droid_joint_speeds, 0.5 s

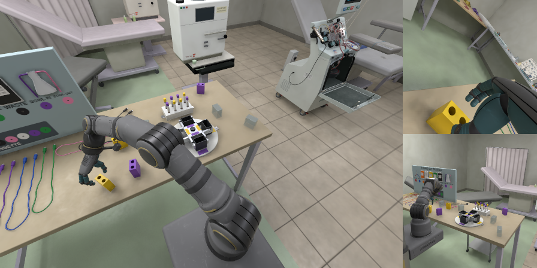R joints -26 50 7 63 33 72 -104, 444 345 94, 1 0 -100, -54 84 0, 43, tips 13 12 105, 18 67 105, 3 67 105. Torso joints 550. Base. Camera 9 123 672, 58 -30 -75, -46 -89 0

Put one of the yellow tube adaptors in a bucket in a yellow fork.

[-0.05, 0.07, -0.09, -0.03, 0.07, 0.00, -0.06, 0.81, 0.000, 0.029, 0.000, 0.000, -0.029, 0.000, 0.000, -0.030, -0.001, 0.000, 0.000, 0.000, 0.000]
